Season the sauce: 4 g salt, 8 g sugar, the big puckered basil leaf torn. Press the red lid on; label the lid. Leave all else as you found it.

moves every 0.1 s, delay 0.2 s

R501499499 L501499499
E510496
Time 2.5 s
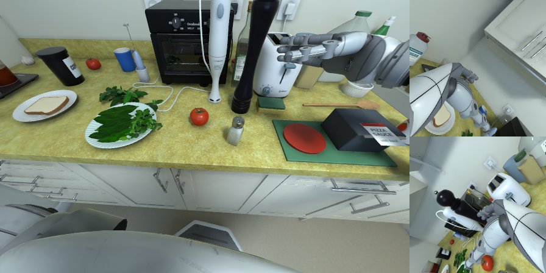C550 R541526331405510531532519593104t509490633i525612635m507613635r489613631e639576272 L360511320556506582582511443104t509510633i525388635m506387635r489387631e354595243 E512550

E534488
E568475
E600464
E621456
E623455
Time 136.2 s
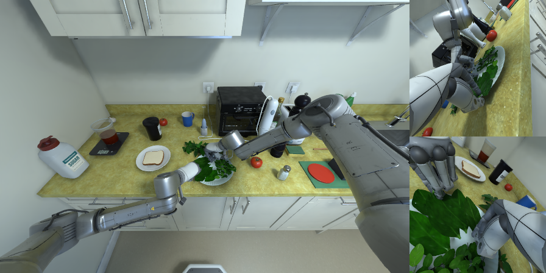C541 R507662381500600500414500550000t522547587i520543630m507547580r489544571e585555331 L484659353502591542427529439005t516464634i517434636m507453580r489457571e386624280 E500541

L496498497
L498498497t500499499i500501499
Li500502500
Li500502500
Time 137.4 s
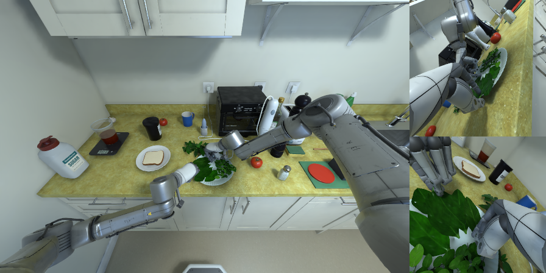C541 R507662380500600500414500550000t522547587i520543630m507547580r489544571e585555331 L484657352509587549431541440005t516464634i517434636m507453580r489456572e385629271 E500541

Ri499504502 L505498502507500492500e511515479
L503499501504500495500e508509487
Ri499503502 L501500500
hold
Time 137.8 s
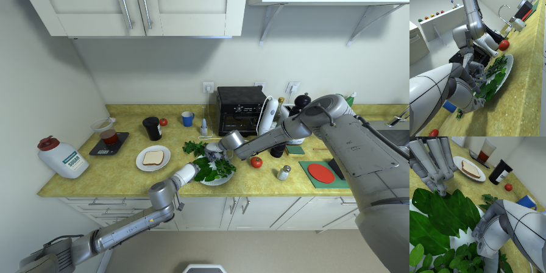C541 R507662380500600500414500550000t522547587i520543630m507547580r489544571e585556331 L486656354519580557436554445005t516464634i517434636m507453580r489456572e389634262 E500541

hold
L501500500i500503500
Lt501497501i501506500
Ri499505502 L502500501
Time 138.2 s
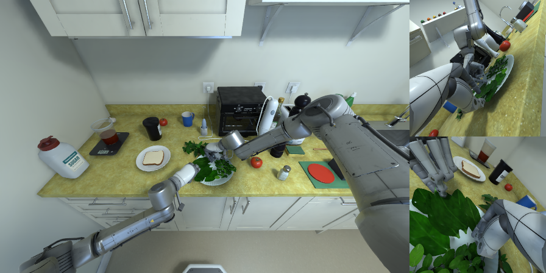C541 R507662381500600500414500550000t522547587i520542630m507547580r489544571e585556331 L486656354519580557436554445005t516464634i517435636m507453580r489456572e389635262 E500541

L501501501t501496500i501506500
Ri499506502 Lt500498500i500506500
Li500506499
Lt500501500i501506499
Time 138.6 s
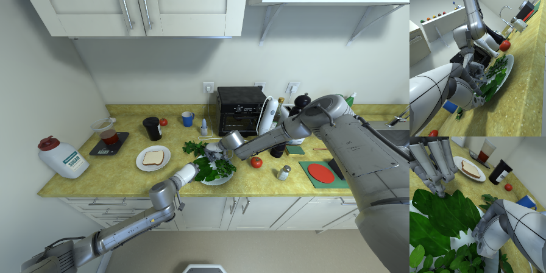C541 R507662381500600500414500550000t522547587i520543631m507547580r489544571e585556331 L486656354519580557436554445000t517461635i518441636m507453580r489456572e389635262 E500541

Ri499504502 L501499500t500499499
L502493501t501488496i502510496m500500499r500500498
R500500499i499503502 L504484502t503476492i504520491m500500496r500500497
R500492499i499503502 L505474503t504467487i505527486r500500497
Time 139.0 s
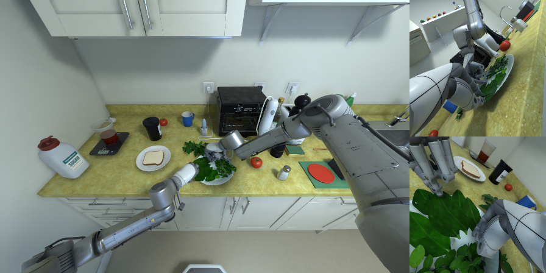C541 R507662381500600500414500550000t522547587i520543630m507547580r489544571e585556331 L486656355519580557436554445000t516462635i519447635m507453580r489456571e389634263 E500541

R500482498 L506468504t504467487m500500497r500500497
R501470498i499503501 L505465503t504467487m500500497r500500497e494486525
R502462499i499504502 L502465500t503475491i504521490m500500497r500500497e493485524
R503458498i499505502 L500465498t502483495i502513495m500500497r500500497e492484521
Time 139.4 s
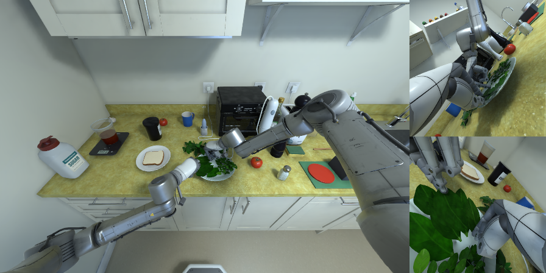C541 R507656380500600500414500550000t522547587i520546632m507547580r489544571e585549331 L488644356519580557436554445000t517461635i519447635m507453575r489456567e388630270 E500541

R505460498 L499466497t502483495m500500497r500499497e494485519
R505465498i500502501 L499471497t502483495m500500497r500499497e495486516
R505473498i500502501 L500478498t502483494i502514494m500500497r500499497e496489513
R502484498 L500487499t502483494m500500497e498494509
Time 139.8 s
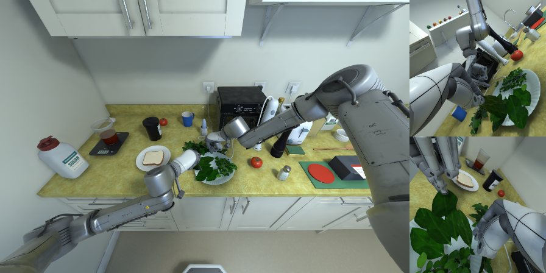C541 R509640380500600500414500550000t522547587i519550634m507547580r489544571e586534329 L488631356519580557436554445000t517460635i518446635m507453571r489456563e385624278 E500541

R501494499 L500494499t502483494i503515494m500499498r500499498e500498504
Lt502483495m500499498e500500502
Lt502483495r499498499
Lt502484495
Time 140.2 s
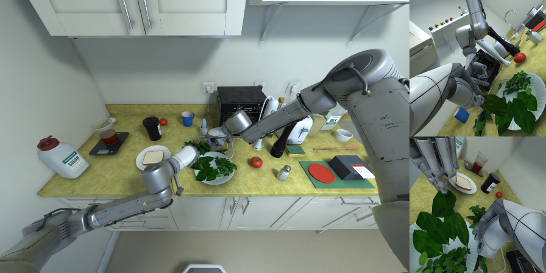C541 R509636380500600500414500550000t522547587i519551634m507547580r489544571e586529328 L488627355519580557436554445000t517459635i522446636m507452568r489454561e384623280 E500541

Lt502484495
Lt502484495
Lt502484495
Lt502485495
